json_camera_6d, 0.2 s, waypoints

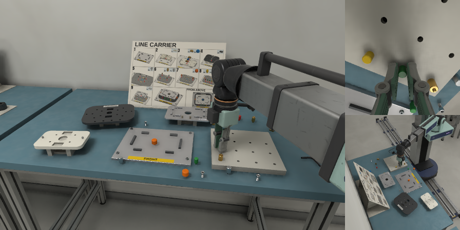R 147 92 676, 0 89 46, 37 43 -82, 13. Base. Camera 1279, 0 -89 -46
{"arm": {"position": [0.147, 0.092, 0.676], "rotation": [0.930, -0.174, 0.325, 0.369, 0.430, -0.824], "gripper": 0.013}, "base": [0.000, 0.000, 0.000]}

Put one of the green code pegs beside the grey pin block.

{"arm": {"position": [0.147, 0.092, 0.677], "rotation": [0.929, -0.175, 0.327, 0.371, 0.430, -0.823], "gripper": 0.022}, "base": [0.000, 0.000, 0.000]}
